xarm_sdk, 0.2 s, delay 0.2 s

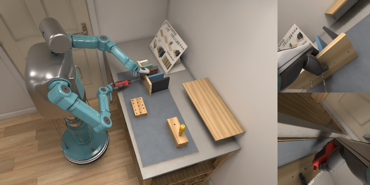R 449 37 69, 99 15 -6, -16 85 -50, 35, tips 6 21 123, 23 69 125, 5 74 126. L 622 26 92, 5 2 -100, -99 -16 -5, 9, tips 13 -38 123, 20 -62 126, 4 -63 127. Base. Camera 302 -980 1219, 16 61 -78, 97 -26 0
right.set_servo_cartesian([449.0, 37.0, 68.7, -97.1, 59.8, -87.4])
right.set_gripper_position(313)
right.move_thumb(5.8, 21.2, 123.1)
right.move_index(22.9, 69.5, 125.5)
right.move_middle(4.6, 73.7, 126.4)
left.set_servo_cartesian([622.4, 26.0, 91.7, -177.2, 0.8, -80.6])
left.set_gripper_position(82)
left.move_thumb(12.8, -38.2, 122.6)
left.move_index(19.6, -61.9, 126.0)
left.move_middle(3.8, -63.2, 127.0)
base.move(0.0, 0.0, 0.0)

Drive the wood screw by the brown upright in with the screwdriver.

right.set_servo_cartesian([454.9, 37.8, 70.5, -97.2, 59.9, -87.7])
right.set_gripper_position(183)
right.move_thumb(10.0, 51.2, 113.5)
right.move_index(21.2, 50.7, 119.5)
right.move_middle(4.6, 59.2, 121.9)
left.set_servo_cartesian([609.9, 26.3, 72.1, -179.4, 1.6, -80.3])
left.set_gripper_position(0)
left.move_thumb(20.2, -72.8, 103.8)
left.move_index(19.8, -32.8, 111.8)
left.move_middle(5.1, -44.9, 118.8)
base.move(-0.2, 0.0, 0.0)
